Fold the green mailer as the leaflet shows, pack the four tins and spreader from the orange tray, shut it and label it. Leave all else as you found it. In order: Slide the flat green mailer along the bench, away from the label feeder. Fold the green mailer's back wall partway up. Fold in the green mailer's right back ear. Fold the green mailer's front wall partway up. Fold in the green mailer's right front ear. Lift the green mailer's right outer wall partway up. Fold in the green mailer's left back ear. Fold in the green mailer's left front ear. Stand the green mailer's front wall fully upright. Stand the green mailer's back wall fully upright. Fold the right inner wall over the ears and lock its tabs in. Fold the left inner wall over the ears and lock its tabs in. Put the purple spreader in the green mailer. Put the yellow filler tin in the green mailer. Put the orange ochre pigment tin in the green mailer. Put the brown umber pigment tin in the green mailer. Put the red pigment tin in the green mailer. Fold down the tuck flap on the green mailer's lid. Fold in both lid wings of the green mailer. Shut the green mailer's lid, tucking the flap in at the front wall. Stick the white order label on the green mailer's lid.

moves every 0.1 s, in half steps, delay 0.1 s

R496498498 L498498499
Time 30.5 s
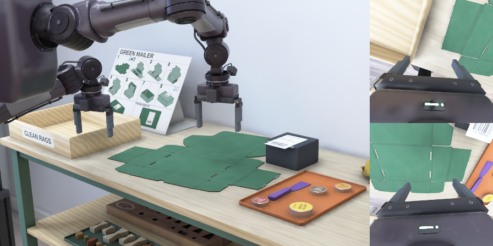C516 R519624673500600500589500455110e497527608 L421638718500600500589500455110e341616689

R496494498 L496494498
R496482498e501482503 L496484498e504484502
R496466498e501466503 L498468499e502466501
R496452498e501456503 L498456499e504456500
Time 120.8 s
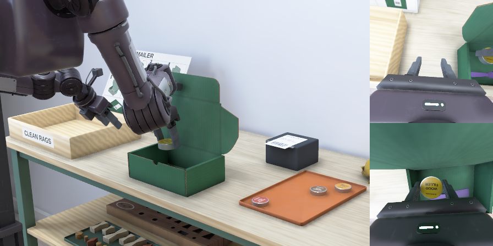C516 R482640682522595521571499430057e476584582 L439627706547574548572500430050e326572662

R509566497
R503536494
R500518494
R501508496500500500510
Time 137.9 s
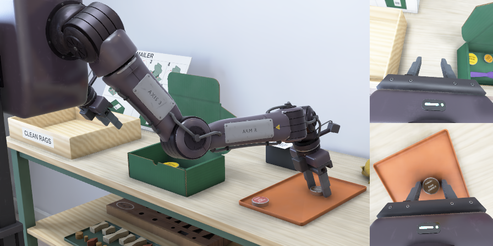C516 R583657629528595514545500410054e496598572 L439627706547574548572500430050e326597656

R499498501500500500485
hold
hold
R499498499
hold
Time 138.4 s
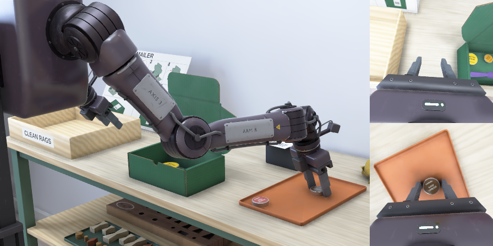C516 R584657630528595514545500410054e496598572 L439627706547574548572500430050e327597656

hold
R497496497
R497486497e508494500
R497474500
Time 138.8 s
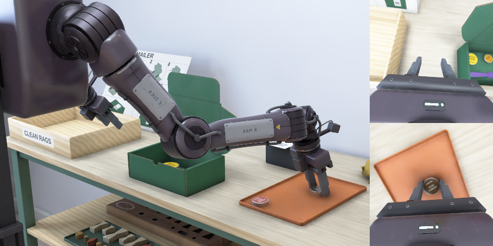C516 R583656630528595514545500410043e496598572 L439627706547574548572500430050e327597656

R496456496
R492446494
R492462494
R496486496
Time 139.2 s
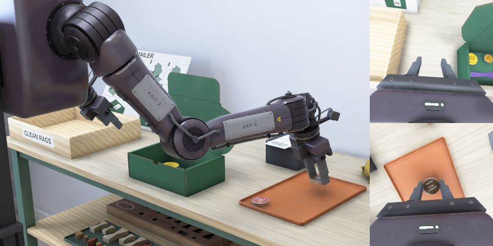C516 R583647629528595514545500410043e495598572 L439627706547574548572500430050e326597656

hold
hold
R469468494497498486500
R434440489495494472500
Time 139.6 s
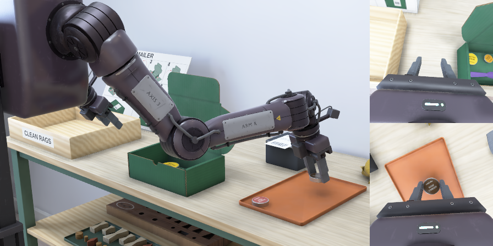C516 R582646628529595513545499410043e495598572 L440627706547574548572500430050e327597656

R401448487493492470500
R386468492495490474500
R380482494495490480500
R381484496495490486500
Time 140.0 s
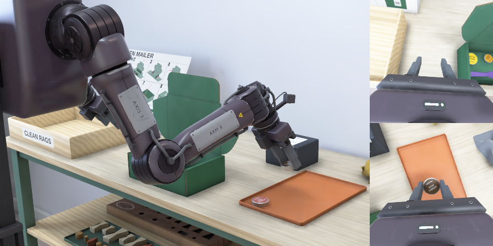C516 R560636626548587512548485414043e481607557 L439627706547574548572500430050e326597656

R381484496496490493500
R380484497497490500500
R381484507498488507500
R387486524498488513500
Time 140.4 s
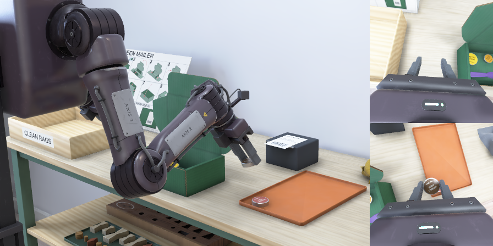C516 R535632626550585514554481418043e472607542 L439627706547574548572500430050e327597656

R399492554500488520500
R413498580500486525500
R420502590502486531500e433516618
R423504590504486530500e441506608
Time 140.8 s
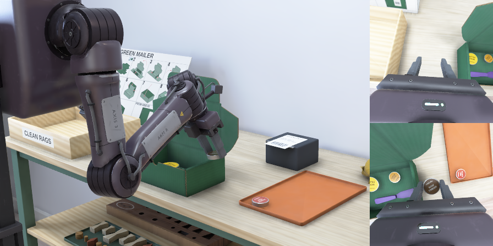C516 R514631639534592518565491424043e458612555 L439627706547574548572500430050e327597656

R431524578504488518500
R446550562503490506500
R471584531501494501500
R493604507
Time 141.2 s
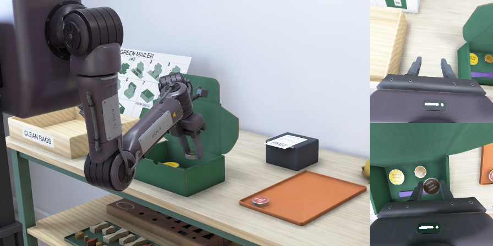C516 R500639656522595522571499430043e454613568 L439627706547574548572500430050e327597656

R503584497
R503552494
R500528494
R499514496500500500510
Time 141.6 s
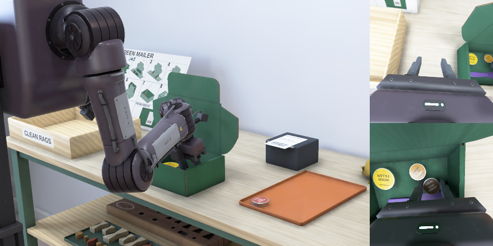C516 R500655656521595522572500430043e464612560 L439627706547574548572500430050e327597656

R500504497500500500508
hold
hold
R500500497
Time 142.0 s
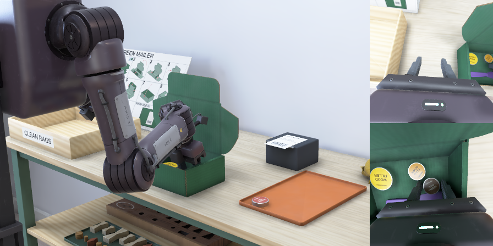C516 R500656656521595522572500430053e465612559 L439627706547574548572500430050e327597656

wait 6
R499498496
hold
hold
hold
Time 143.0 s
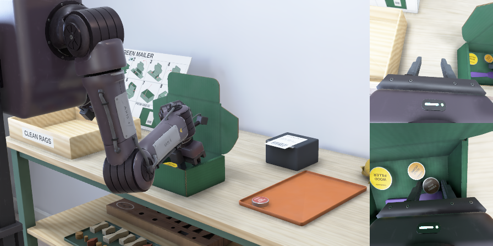C516 R500656656521595522572500430051e465612559 L439627706547574548572500430050e327597656

R497448497
R497398491501500499503
R509388477501504499500
R527406459499510499508
